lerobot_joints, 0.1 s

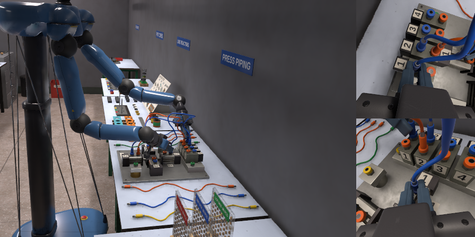R joints 10 5 87 50 -65 -68, 588 -148 892, 56 61 -56, 73 -68 0, 12. L joints -12 40 47 37 -69 -68, 688 -42 924, 19 -62 -76, -95 -30 0, 12. Torso joints 737. Base. Camera 464 -1783 1559, 9 95 -29, 99 -8 7
{"right_j1.pos": 10.1, "right_j2.pos": 5.1, "right_j3.pos": 87.1, "right_j4.pos": 50.4, "right_j5.pos": -64.8, "right_j6.pos": -68.3, "right_grip.pos": 13, "left_j1.pos": -12.0, "left_j2.pos": 39.9, "left_j3.pos": 47.4, "left_j4.pos": 37.4, "left_j5.pos": -69.3, "left_j6.pos": -68.5, "left_grip.pos": 13, "t1.pos": 737.2, "forward.pos": 0.0, "left.pos": 0.0, "turn_left.pos": 0.0}

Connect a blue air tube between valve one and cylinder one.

{"right_j1.pos": 10.2, "right_j2.pos": 4.9, "right_j3.pos": 87.3, "right_j4.pos": 50.4, "right_j5.pos": -65.0, "right_j6.pos": -68.3, "right_grip.pos": 0, "left_j1.pos": -12.0, "left_j2.pos": 39.5, "left_j3.pos": 48.3, "left_j4.pos": 37.2, "left_j5.pos": -69.7, "left_j6.pos": -68.1, "left_grip.pos": 0, "t1.pos": 737.5, "forward.pos": 0.0, "left.pos": 0.0, "turn_left.pos": 0.0}
